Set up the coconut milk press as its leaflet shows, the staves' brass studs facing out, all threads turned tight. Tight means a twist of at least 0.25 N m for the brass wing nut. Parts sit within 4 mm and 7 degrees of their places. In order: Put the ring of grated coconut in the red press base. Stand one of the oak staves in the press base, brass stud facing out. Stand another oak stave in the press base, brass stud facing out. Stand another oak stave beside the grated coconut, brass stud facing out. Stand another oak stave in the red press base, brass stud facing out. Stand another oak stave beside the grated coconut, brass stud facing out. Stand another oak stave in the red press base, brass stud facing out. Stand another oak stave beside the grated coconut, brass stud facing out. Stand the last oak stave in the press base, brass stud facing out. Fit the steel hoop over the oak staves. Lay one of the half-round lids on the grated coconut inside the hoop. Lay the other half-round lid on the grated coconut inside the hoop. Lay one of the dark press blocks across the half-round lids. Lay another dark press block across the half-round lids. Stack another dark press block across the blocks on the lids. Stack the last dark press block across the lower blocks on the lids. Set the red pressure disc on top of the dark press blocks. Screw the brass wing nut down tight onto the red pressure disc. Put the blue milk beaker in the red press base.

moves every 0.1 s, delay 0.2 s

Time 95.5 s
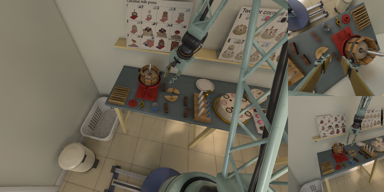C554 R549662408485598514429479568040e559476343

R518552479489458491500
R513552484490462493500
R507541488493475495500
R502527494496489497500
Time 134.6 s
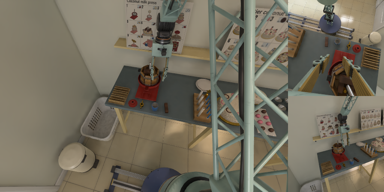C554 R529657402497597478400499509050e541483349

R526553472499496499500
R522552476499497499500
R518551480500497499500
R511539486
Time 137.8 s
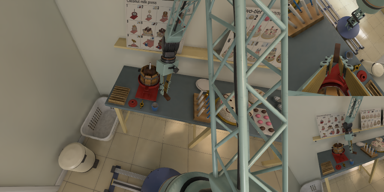C554 R535670396501597478424487437023e541487353

R479451534501466504500
R479453535501470502500
R478455538502478500500
R477457540503485498500
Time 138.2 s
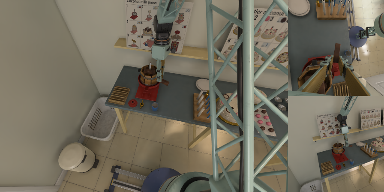C554 R527649409506598481464484408023e535480345

R476462542503492496500
R476468544504497495500
R475480547505499494500
R476493546506499493500
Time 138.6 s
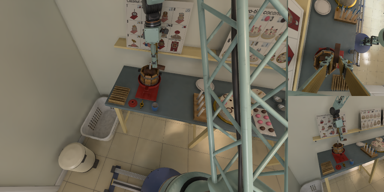C554 R517632427513598486477489403023e528481345

R479511539507499493500
R483525529506500494500
R488533517505500497500
R492534508504500498500
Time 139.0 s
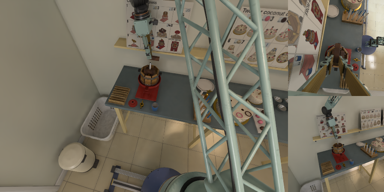C554 R508634443522597491477497403023e519492353

R496531499
R497528494
R497522493
R498516493
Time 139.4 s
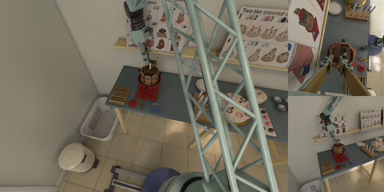C554 R506647444524597495477500403023e515497356

R499508496
hold
hold
hold
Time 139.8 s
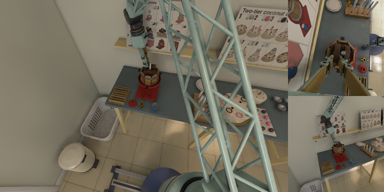C554 R505651442524597495477501403023e514498356

R501503500
R501506500499499500500
R500508500
R500509500500500500500
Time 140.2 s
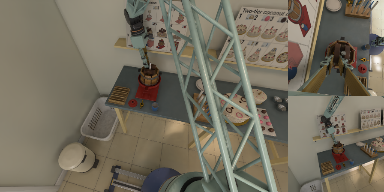C554 R506652442524597495477500403023e514499357

R500506499
R500503500501500501510
R500500500500500501506
hold
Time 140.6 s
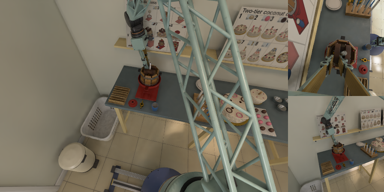C554 R506655442524597495477500403023e514500358

hold
R499499500
R498493501
R496486501
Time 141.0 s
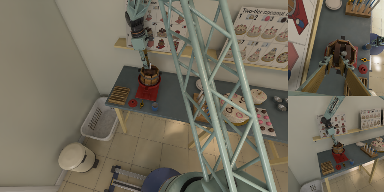C554 R506655442523597494477500403029e514500358

R495482500
R493485497
R486489491500498500500
R477493481499496500510
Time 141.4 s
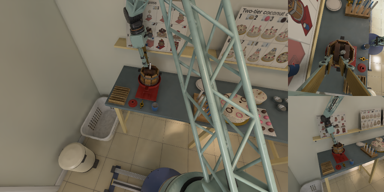C554 R503649442523597495477500403029e514497355

R469498467499493499500
R466506457500490499518
R470515451500490499500
R476524451500492499506
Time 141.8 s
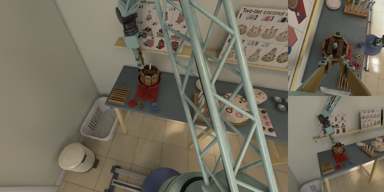C554 R492648429524597497487500401045e507491347

R481534455500494499500
R483538456499495500500
R484542458499495500500
R484545460499496500500
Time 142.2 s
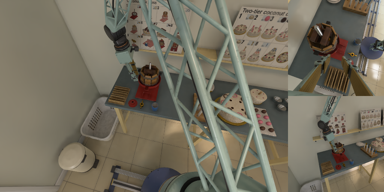C554 R483661410526596501498502400051e497489341

R484546461499497501500
R486546464498498501503
R489544469
R491539475
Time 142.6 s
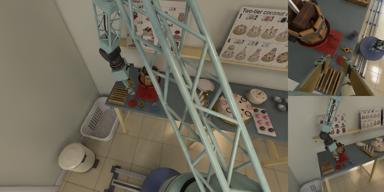C554 R476680394527596502503501400052e485496342

R496528485
R501519493
R502509499
R501503500
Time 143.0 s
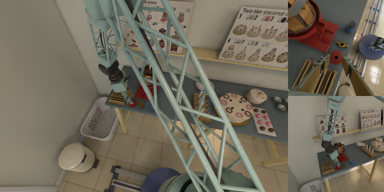C554 R474693386527596501503501400054e479504344

hold
hold
R501506500
R503511500500499500500
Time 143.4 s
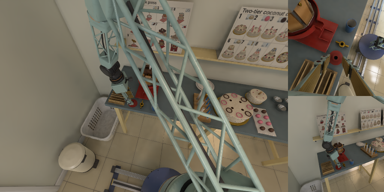C554 R475694386526597501503500400054e480505345

R504515501
R504515501
R503510500
R501505500500500501465
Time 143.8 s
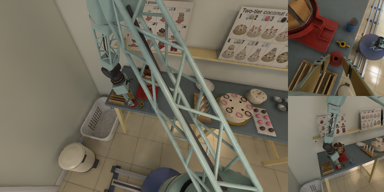C554 R476699387526596501504500400054e479509348

hold
hold
hold
hold
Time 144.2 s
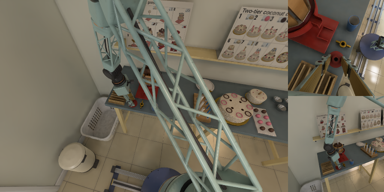C554 R476700386525597501504500400034e479509348

hold
R500498500
R500492500
R501484500
R504471503502500500500
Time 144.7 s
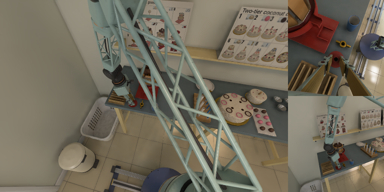C554 R476700386525597501504500400032e479508348

R508460506503499501500
R513448510503495501500
R518442514502490501500
R521441518500487500500
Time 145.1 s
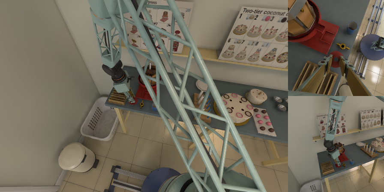C554 R478687388524597505505504400032e486495341

R523442520500486499500
R524445523500485499500
R525446526501484499500
R526449530500483498500
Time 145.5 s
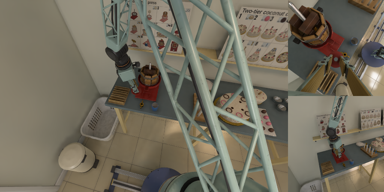C554 R487662396521597510524505403032e502478331

R527451534500483498500
R527456539501483497500
R527460542501482497500
R526468545500482497500
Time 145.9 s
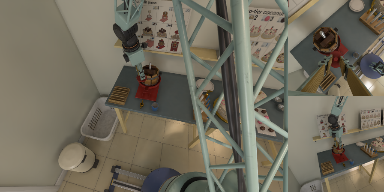C554 R498641409518597515547504412032e515468326

R524476547500482497500
R519490541500486497500
R512501530501490497500
R506510516502495498500
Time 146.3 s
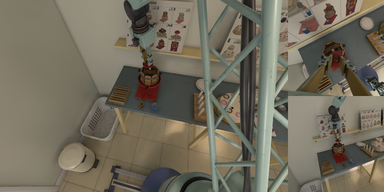C554 R509629427517597517569501427032e523469330

R501514505
R499509500
hold
hold
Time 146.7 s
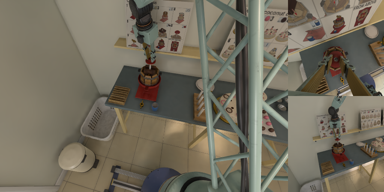C554 R511633434518597519573500432032e523472334

hold
R500502499
R500504499
R499507499
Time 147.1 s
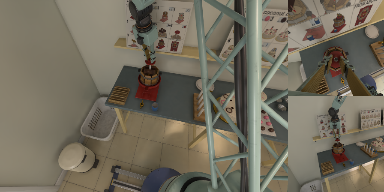C554 R511633433518597519573500432032e523472334

R499508500499500500500
R500509500
R500509500
R500510500
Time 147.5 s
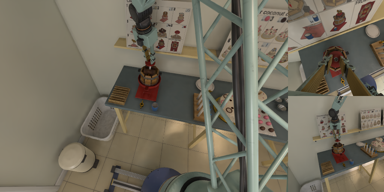C554 R511636433518597518573500432032e522474336

R500512500
R500517500
R500519500
R500516500
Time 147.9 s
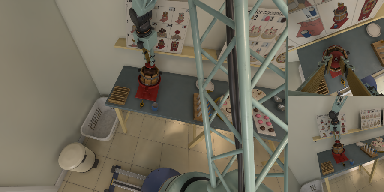C554 R511642433518597518573499432032e521477339

R500510499
R500505499
R500503500500500501512
hold
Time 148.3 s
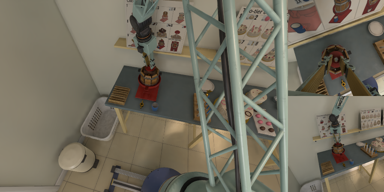C554 R511648433518597518573500432032e520480341

R500501500500500500500
hold
R500499499
R499492498
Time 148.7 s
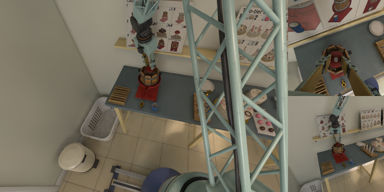C554 R511648433517597518573500432044e520480341

R497485497
R495482494
R493486490
R488495480499499501500
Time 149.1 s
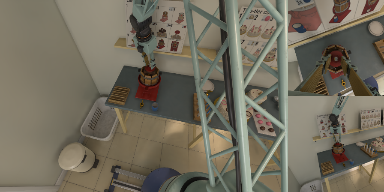C554 R510644432517597519573500432044e520477338

R483504470498499501500
R480515460496498502500
R479526453495498503503
R484534451494497505500
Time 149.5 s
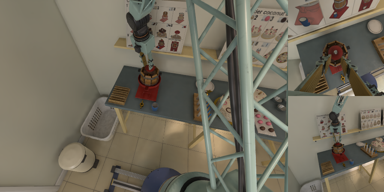C554 R505643423516597518574500433044e517473333

R488539451493497506500
R494543453492496506500
R497547454491496507500
R498549457491496507500
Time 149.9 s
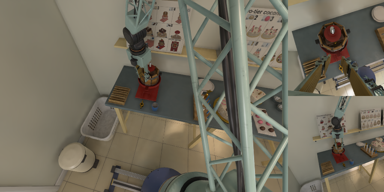C554 R498658402510599512577500436047e513475334

R498552462492496506500
R496554471494497505500
R495553480497498503500
R497540490
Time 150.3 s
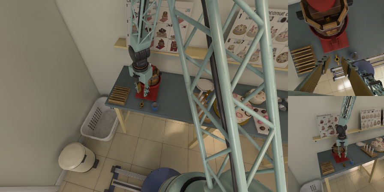C554 R497678385502600502581500441047e510486345

R498526495
R500511499
hold
hold
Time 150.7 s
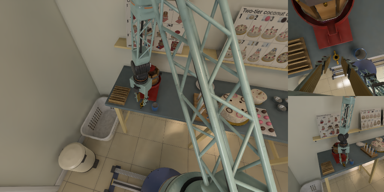C554 R496694381500600500581500442047e507495352

hold
R501508500
R501516500499499500500
R500521501
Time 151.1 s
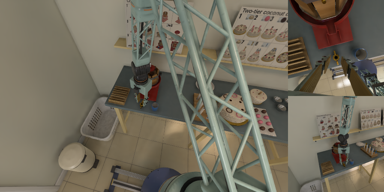C554 R496694381500600501581500442047e507496352

R499519501
R500512499
R500505500501500500468
hold
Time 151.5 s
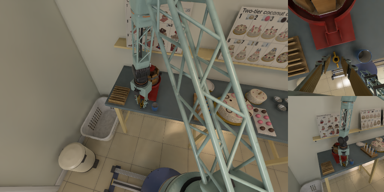C554 R496702382500600499582499442047e506503357

R500500500
hold
hold
hold
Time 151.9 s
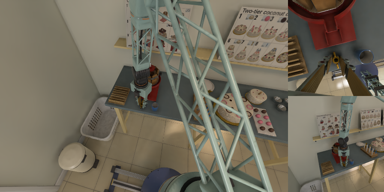C554 R496702381500600500582500442029e505503357

R500499500
R500493500
R500485501
R500473506
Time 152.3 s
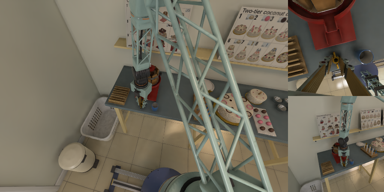C554 R496702381500600500582500442029e506502356

R500464513499501500500
R501454520499502500500
R502447525499505500500
R503443528500511500500
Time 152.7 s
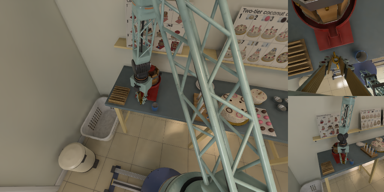C554 R496687386500600500581500441029e510492349

R506444529500516500500
R509445530500521500500
R510446531500524500500
R512449533500528499500
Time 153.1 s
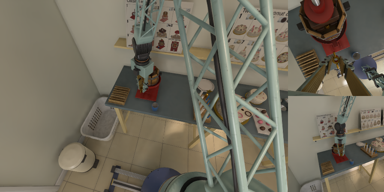C554 R498664398500600499566500425029e518479340

R515451535501531499500
R518455538501535499500
R520459542501538500500
R519467546500538500500
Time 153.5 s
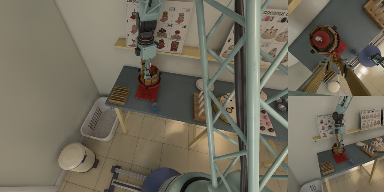C554 R504643413500600500527500404029e526472335

R517476546500534499500
R512489539501523499500
R507501528502512499500
R503509514
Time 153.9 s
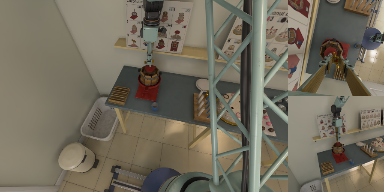C554 R511632430499600498481498402029e531476340

R500513505
R500510500
hold
hold
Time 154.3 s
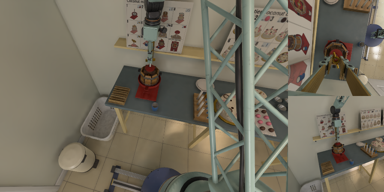C554 R512636434500600500477500403029e531479343

hold
R499500500500501500500
R500502500
R500504500
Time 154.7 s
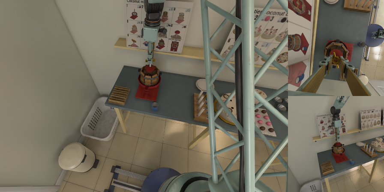C554 R512636434500600500477500403029e531478343

R500506500
R500505500
R500505500
R500506500
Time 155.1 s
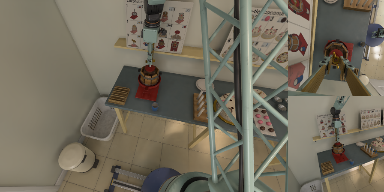C554 R512638434500600500476500403029e531479344

R500506500
R500506500
R500505500
R500505500
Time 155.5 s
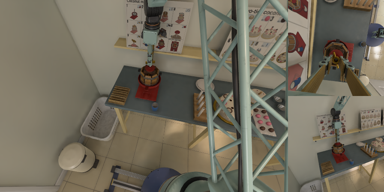C554 R512640434500600500476500403029e531481345

R500505500
R500504500
R500500500
hold
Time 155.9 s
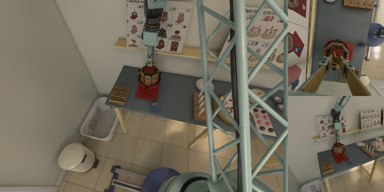C554 R512642434500600500476500403029e531481346

hold
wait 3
R499500500500512500500
R499500500500524500500
R499500500500534500500
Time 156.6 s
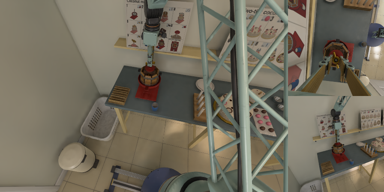C554 R512642434500600500470500404029e530481346

R500500500500539500500
R500500500500542500500
R499500500500543500500
R499500500500542500500
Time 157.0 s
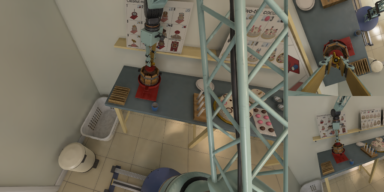C554 R512642434500600500425500434029e531481345

R499500500500542500500
R499500500500542500500
R499500500500542500500
R499500500500542500500
